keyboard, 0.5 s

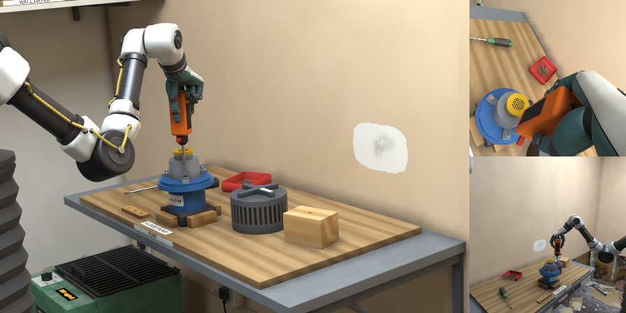R -155 338 1893, -2 100 2, 32 -1 95, 35, tips 15 21 124, 23 71 125, 6 71 125, -10 43 56, -22 42 51. Base. Camera 640, -2 23 97, 100 7 0

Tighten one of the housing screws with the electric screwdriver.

> s1 x15
